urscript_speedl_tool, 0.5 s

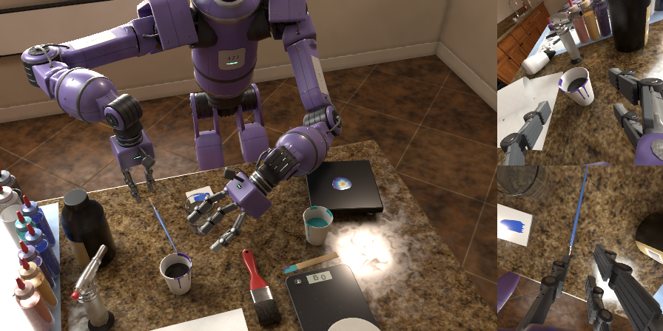R -315 928 942, 0 100 0, -89 0 -47, 32. L -123 921 764, -73 49 -48, -44 19 88, 94. Camera 1042, -2 67 74, 100 3 0

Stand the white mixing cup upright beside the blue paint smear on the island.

speedl(in_tool([0.000, 0.000, -0.001, 0.00, 0.00, 0.00]), a=5) # right
rq_move(192) # right
speedl(in_tool([0.023, -0.002, 0.065, 0.10, 0.01, -0.23]), a=5) # left
rq_move(68) # left
